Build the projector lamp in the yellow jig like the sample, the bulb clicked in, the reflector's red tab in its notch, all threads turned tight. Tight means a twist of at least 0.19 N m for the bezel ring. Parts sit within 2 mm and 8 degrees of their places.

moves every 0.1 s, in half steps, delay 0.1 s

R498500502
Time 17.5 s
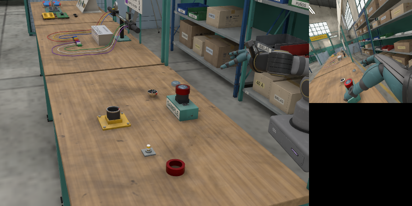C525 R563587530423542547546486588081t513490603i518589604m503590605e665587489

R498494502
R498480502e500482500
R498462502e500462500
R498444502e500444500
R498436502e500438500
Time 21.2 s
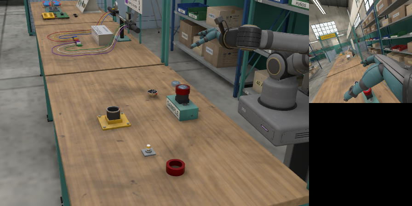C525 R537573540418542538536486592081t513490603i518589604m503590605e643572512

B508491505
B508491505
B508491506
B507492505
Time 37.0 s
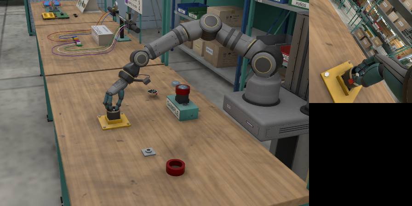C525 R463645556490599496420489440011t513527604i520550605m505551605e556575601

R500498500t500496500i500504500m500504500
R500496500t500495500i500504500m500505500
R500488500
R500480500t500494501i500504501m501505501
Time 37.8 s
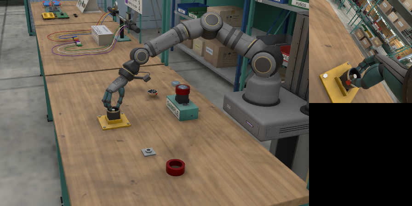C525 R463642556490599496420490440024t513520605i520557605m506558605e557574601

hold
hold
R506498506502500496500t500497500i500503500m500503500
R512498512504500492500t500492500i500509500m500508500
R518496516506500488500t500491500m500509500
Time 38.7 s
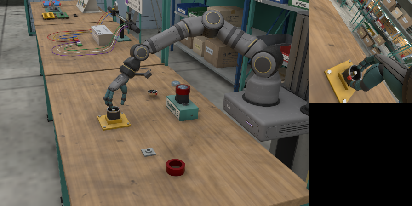C525 R467641559497600499420497440039t513513604i520565606m506566605e558572601

R506498508502500494500
hold
hold
hold
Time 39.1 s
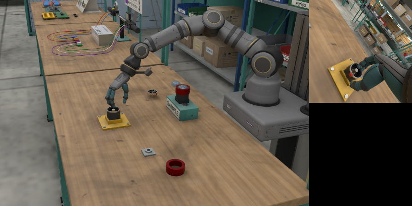C525 R468641560500600500420500440040t512513604i520565606m506566605e558572601

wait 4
R502506500
R502512500
R502514500
R500514500
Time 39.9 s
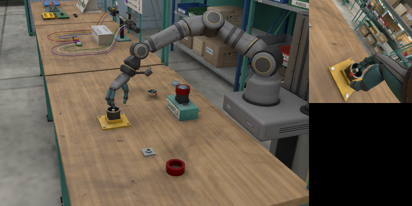C525 R468642560500600500420500440040t512513604i520565606m506566605e558572601

R500516498
R500518498
R500522498
R500528500i500501500
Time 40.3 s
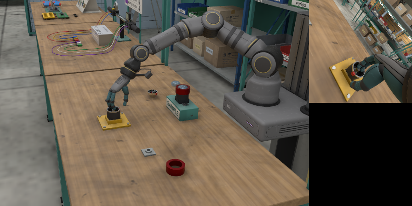C525 R468644559500600500420500440039t512513604i520564605m506565605e558573601

R500532500
R500532502i500502500
R500532500
Ri501503501
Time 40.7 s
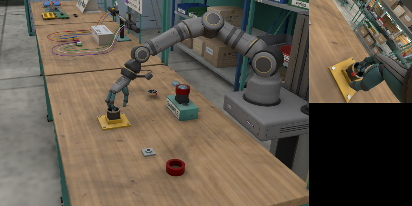C525 R468644559498600499420498440038t512513604i520563605m506564604e558573602

R500530502i501504501m499503502
Ri501505502
Rm499504502
Ri501506502m499505503
Ri501507501
Ri501508501m500505502
Rm500505502
Ri501509501m500506502
R502528502i501509502m500506503
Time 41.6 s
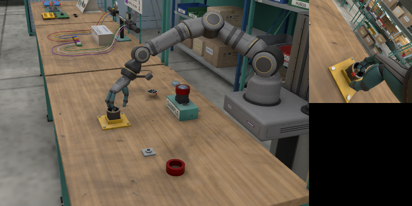C525 R468644559497600498420497440038t512513604i520563605m505565604e557574602

R502514502i501509502
R502498502i501510502
R500488500e502496500
R500480500i500505500
R500478500i499495499
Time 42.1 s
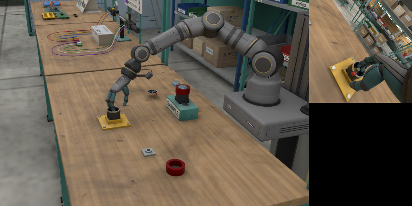C525 R468644560499600499420499440043t512513604i521572607m505566606e558573602

R500480500i499493499m500498499
Rm500496498
R500494500
Rm500498499
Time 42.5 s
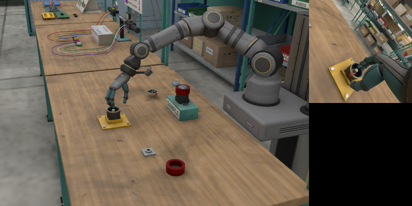C525 R468641560500600500420500440041t513513604i520566606m505568606e558572602

R500498500
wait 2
R500500500
R502500504500502502500t500497500i500503500m500502500
R508494522498508508500t500492500i500508500m500508500
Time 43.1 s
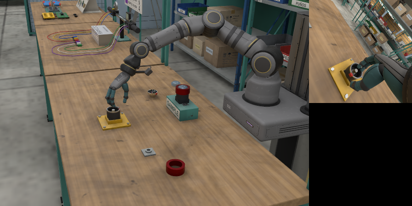C525 R468640560500600500420500440041t512513604i520566606m505566605e558572602

R517490544496516518500t500491500i500509500m500509500
R527484568494524526500
R533480583493530532500m500503500
R540478593491534536500
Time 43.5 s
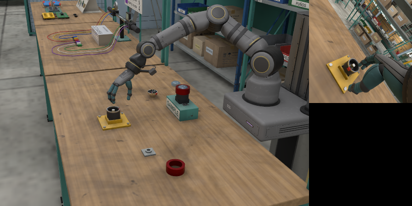C525 R471638568488599499415489449058t512504604i520575606m505575605e566565606

R544480599491538536500
R552484603493540534500
R558486607493542530500
R566492611494546526500
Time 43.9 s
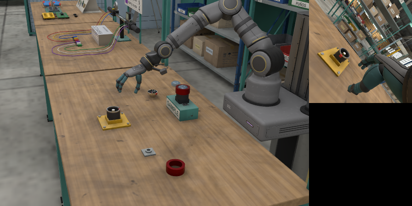C525 R478635583470595499410471468058t512504604i520575606m505575605e578554607

R576498615494548520500
R584504615496550514500
R592510614498550508500
R592514608498550502500
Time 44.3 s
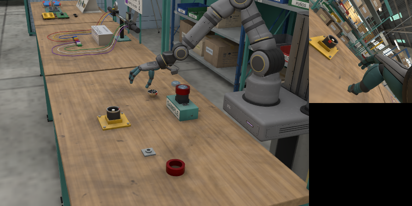C525 R490635601461592505408461493058t512504604i520575606m505575605e587546601

R588516600498546498500
R571514581498538498500
R553510559500528498500
R533506537500518498500
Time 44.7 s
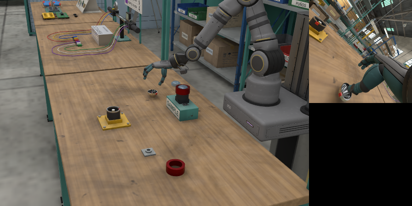C525 R502637614463592512409461512058t512504604i520575606m505575605e591543598

R518504522
R508502512
hold
hold
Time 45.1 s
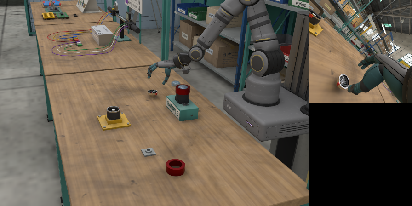C525 R506638618465592514409462518058t512504604i520575606m505575605e593542597

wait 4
R498500498
hold
hold
hold
R492510502496500488500
R486520502492500474500
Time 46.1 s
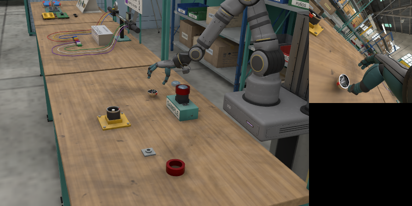C525 R505638618465593514409463518058t512504604i520575606m505575605e592542597

R478530504485500462500
R474534504483500454500
R474544506481500454500
R476550504483500456500
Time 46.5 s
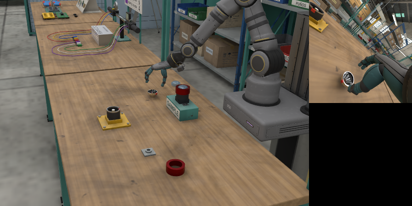C525 R503644618486599506403485520058t512504604i520575606m505575605e588545599

R482554504487500468500
R490550502
R496538500
R498526500
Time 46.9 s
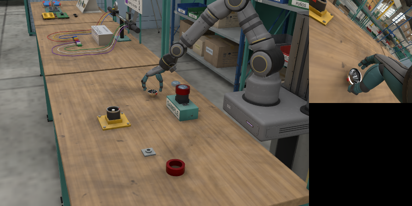C525 R501651619500600500402500520058t512504604i520575606m505575605e582549602

hold
hold
hold
hold
